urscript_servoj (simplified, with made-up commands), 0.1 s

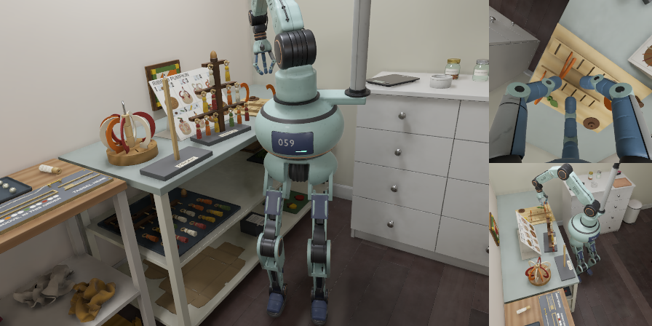R joints 154 45 88 -2 60 -47, -513 -222 980, 5 13 -99, -26 -96 -14, 30, tips 0 -23 146, 20 12 146, -20 12 146. Torso joints 288. Base. Camera 1241 202 1283, -87 -28 -40, -28 96 -7
servoj([2.6807, 0.7860, 1.5292, -0.0418, 1.0428, -0.8247])
rq_move(201)
set_thumb([0.000, -0.023, 0.146])
set_index([0.020, 0.012, 0.146])
set_middle([-0.020, 0.012, 0.146])
set_torso([0.288])
set_base([0.000, 0.000, 0.0000])

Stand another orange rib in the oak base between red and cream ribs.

servoj([2.6892, 0.8190, 1.5524, -0.0556, 0.9841, -0.7959])
